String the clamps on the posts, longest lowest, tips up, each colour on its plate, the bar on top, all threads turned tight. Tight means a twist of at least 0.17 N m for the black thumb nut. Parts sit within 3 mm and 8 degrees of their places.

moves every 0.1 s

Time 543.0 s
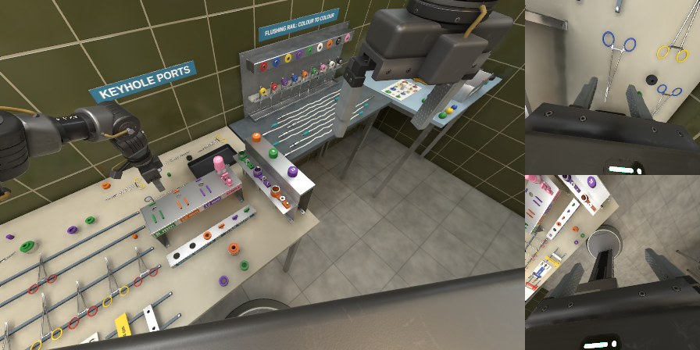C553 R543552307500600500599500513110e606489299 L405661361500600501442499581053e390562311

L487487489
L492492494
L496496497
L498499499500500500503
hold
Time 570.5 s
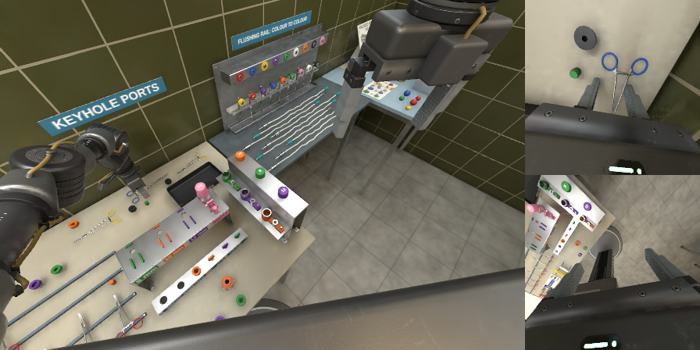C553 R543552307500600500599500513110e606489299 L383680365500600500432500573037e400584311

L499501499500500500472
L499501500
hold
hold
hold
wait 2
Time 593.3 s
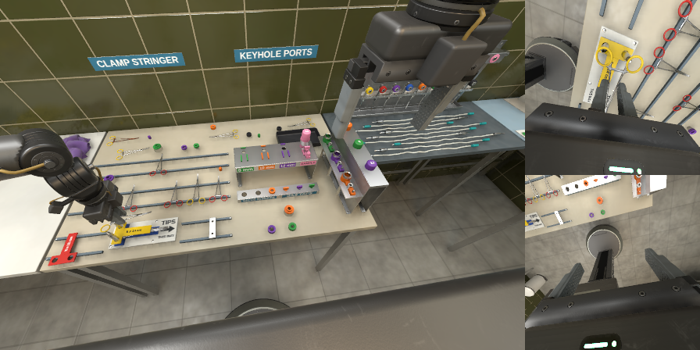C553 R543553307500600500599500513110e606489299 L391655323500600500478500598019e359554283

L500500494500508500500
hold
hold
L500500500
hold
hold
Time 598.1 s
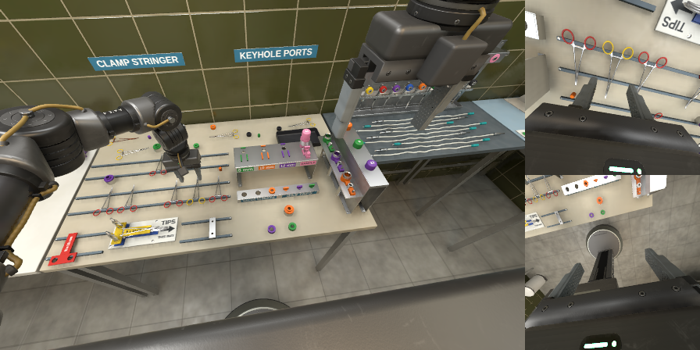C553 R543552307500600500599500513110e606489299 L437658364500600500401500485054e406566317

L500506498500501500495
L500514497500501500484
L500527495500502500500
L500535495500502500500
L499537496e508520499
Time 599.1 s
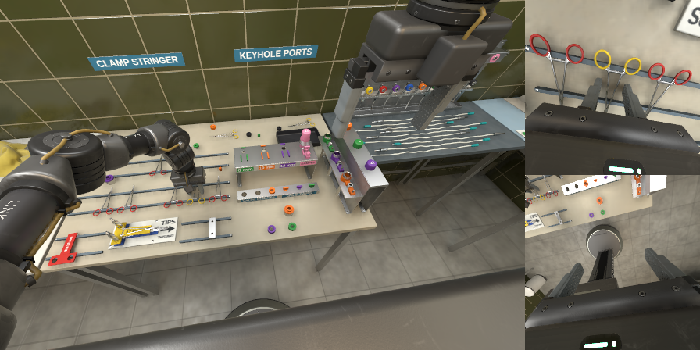C553 R543552307500600500599500513110e606489299 L437678363500600500401500488038e411579316

hold
L500500500500500500478
hold
hold
hold
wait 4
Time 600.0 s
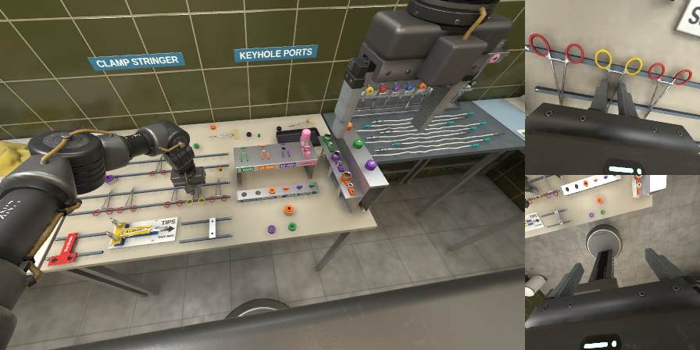C553 R543552307500600500599500513110e606489299 L437678363500600500401500489019e411579316

L500493500
L500484500
L499470500
L498458497500502500500
L492450492500508500500
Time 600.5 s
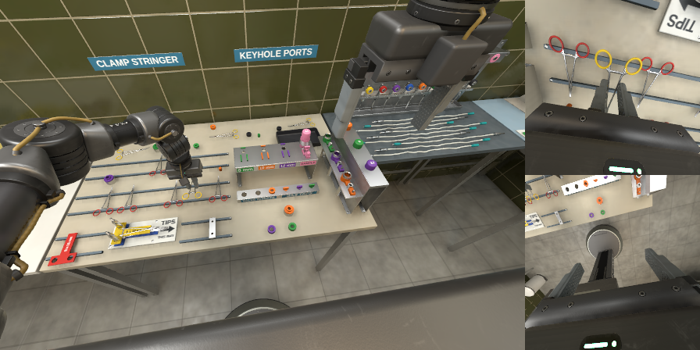C553 R543552307500600500599500513110e606489299 L436665362500600501400500491019e406572316

L484452486500515500500e469463493
L476466478499523500500
L470484472499529500500
L467496470499531500500
L467501470499531500500
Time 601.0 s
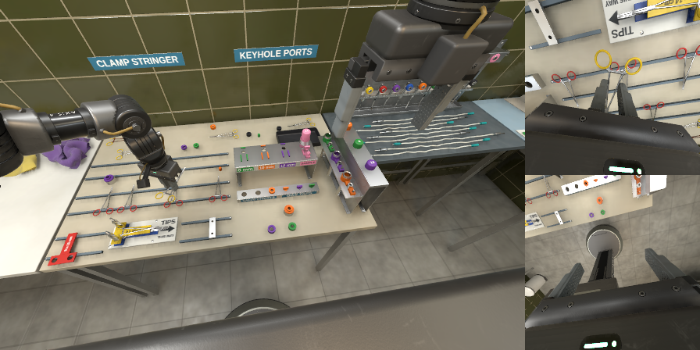C553 R543552307500600500599500513110e606489299 L424653351500600500405500530019e388559309

L467502470500532500500
L468502470500532500500
L468501470500532500500e468491476
L468501470499532500500e472492475
L467501470500532500500e471493472
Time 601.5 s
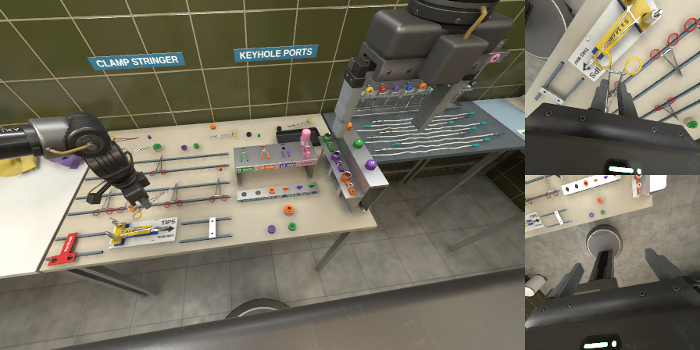C553 R543552307500600500599500513110e606489299 L406654335500600500441500581019e371556297

Re500500499 L469502471500530500500e474495472
L472502474500527500500e478496474
L475502477499524500500e481496477
L480500483500520500500e486496481
L485501486500515501500
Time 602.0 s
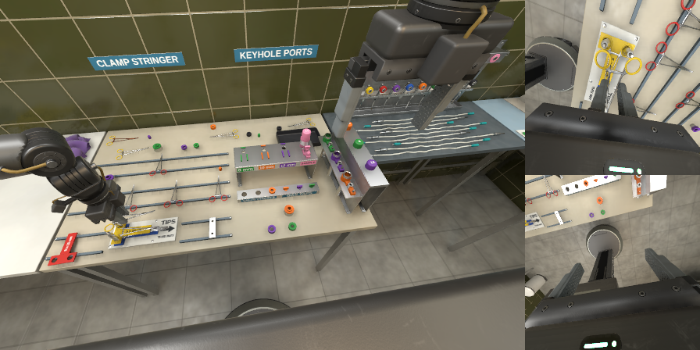C553 R543552307500600500599500513110e606489299 L393654323500600500480500598019e360553284

L490500491500510501500
L494500495500506500500
L497500497500503500500
hold
hold
hold
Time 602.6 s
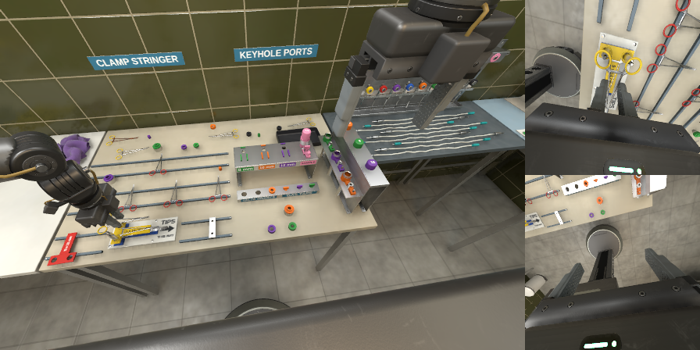C553 R543552307500600500599500513110e606489299 L390654321500600500488500599019e358553281

L500505501
L500512500500501500500
L500523500
L500530500
L500530500
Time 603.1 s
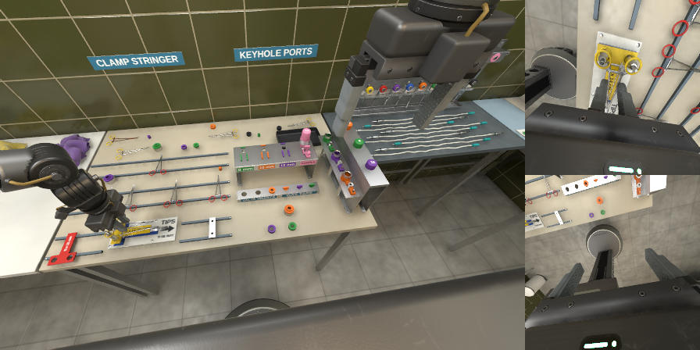C553 R543552307500600500599500513110e606489299 L390664321500600500489500599019e359558283

L500525500
L500518500
L500511500
L500504500
L500501499500500499512
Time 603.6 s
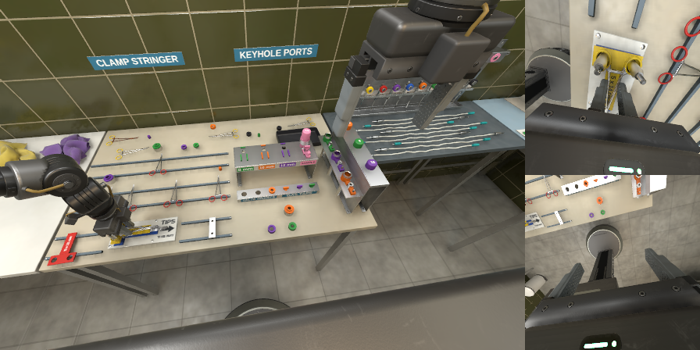C553 R543552307500600500599500513110e606489299 L390671321500600500489500599019e360563284

hold
hold
hold
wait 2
L501493500
L500483500500500500509
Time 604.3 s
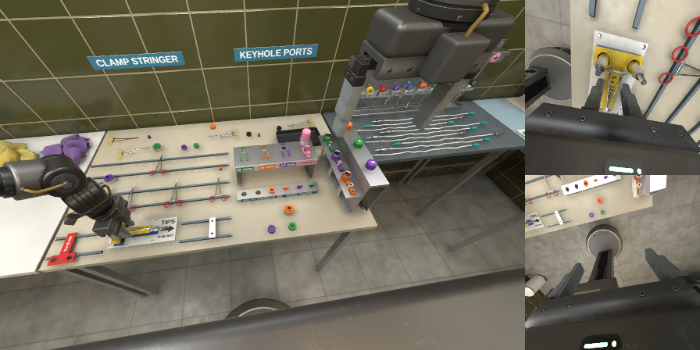C553 R543552307500600500599500513110e606489299 L390670321500600500489500599031e360563283

L498467498e494478494
L493457494500498501513
L481461482500495501500
L468472470499493500500
L456486460499490499500
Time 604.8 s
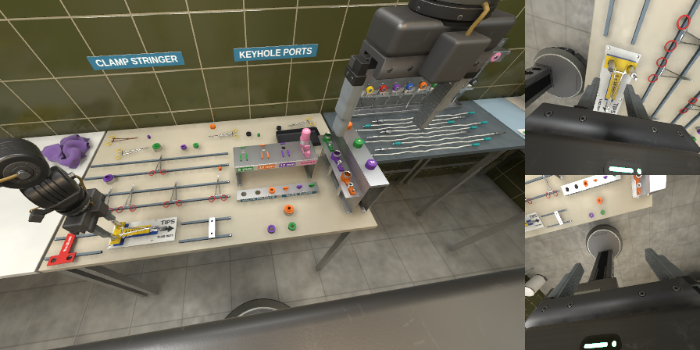C553 R543552307500600500599500513110e605489298 L385654316500600500484500599044e352553271

L450496455500489500500
L447501452500488500500
L448502452500488500504
L449501453500488500500
L449501453499488501505
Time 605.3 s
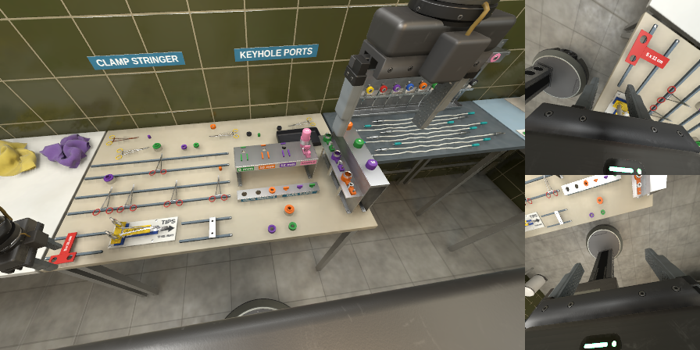C553 R543552307500600500599500513110e606489299 L359652293501600500465500594048e342556239

L447501452499488501500
L447501452500488500500
L447501452500488500500
L449501453500488501503
L448501453500488501500
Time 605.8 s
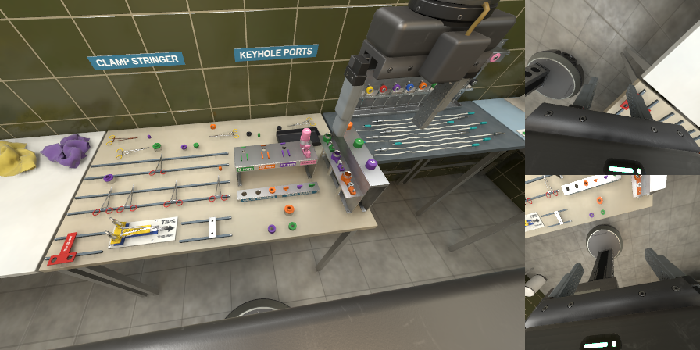C553 R543552307500600500599500513110e606489299 L329653267501600500444500583052e343560213

L448501453500488501500
L448501453499488500500
L449501455499488501500
L453501458500489501500
L458501462500490501503
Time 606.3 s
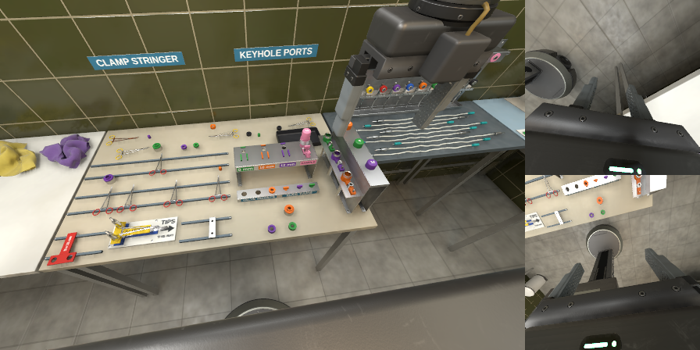C553 R543552307500600500599500513110e606489299 L303653243501600500428500569052e344560206

L466500471500492501500
L474500478499494501500
L482500486499496501500
L488500491
L494500496500499500500
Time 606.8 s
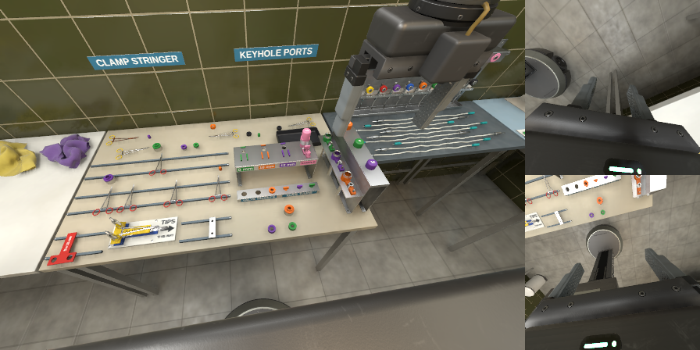C553 R543552307500600500599500513110e606489299 L291653232500600500421500562055e343560211

hold
hold
hold
hold
B501500499
B505500493
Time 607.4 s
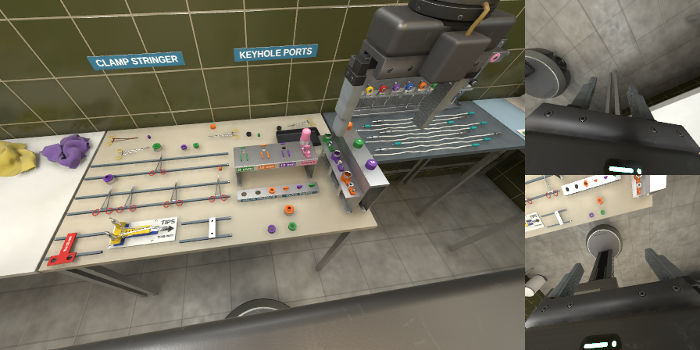C553 R543552307500600500599500513110e606489299 L290654232500600500421500561055e343560212

B513500482
B522499468
L501500505 B531499455
R502502506 L501499507 B539498446
L501499504 B546498438
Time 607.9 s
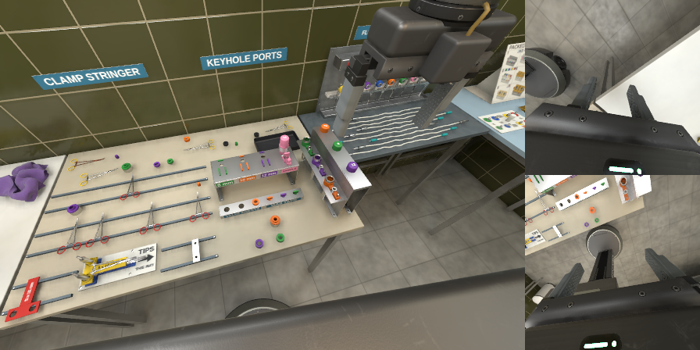C553 R543552307500600500599500513110e605489299 L290654232500600500421500561055e344560205

L501499503 B550497431
B552496427
B553496425
B553496427
B550497433
